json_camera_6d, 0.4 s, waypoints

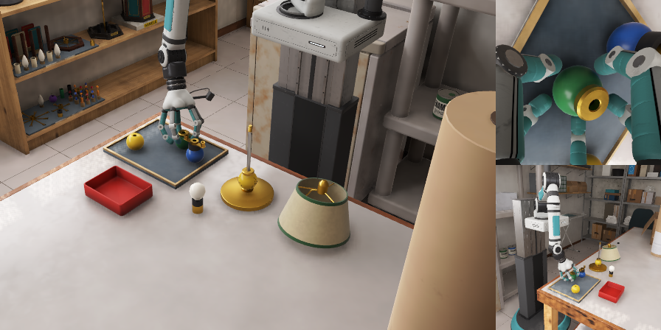R -198 -83 1807, 12 99 12, -81 17 -57, 62, tips 0 -39 146, 37 -12 146, 23 31 146, -23 32 147, -37 -12 147. Base. Camera 1005, 4 -82 -57
{"arm": {"position": [-0.198, -0.083, 1.807], "rotation": [0.577, 0.027, -0.816, -0.807, 0.169, -0.566], "gripper": 0.062, "thumb": [0.000, -0.039, 0.146], "index": [0.037, -0.012, 0.146], "middle": [0.023, 0.031, 0.146], "ring": [-0.023, 0.032, 0.147], "little": [-0.037, -0.012, 0.147]}, "base": [0.000, 0.000, 0.000]}

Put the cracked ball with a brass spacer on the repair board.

{"arm": {"position": [-0.200, -0.104, 1.804], "rotation": [0.586, 0.023, -0.810, -0.800, 0.174, -0.574], "gripper": 0.063, "thumb": [0.000, -0.040, 0.146], "index": [0.037, -0.012, 0.146], "middle": [0.023, 0.031, 0.146], "ring": [-0.024, 0.032, 0.147], "little": [-0.038, -0.012, 0.147]}, "base": [0.000, 0.000, 0.000]}
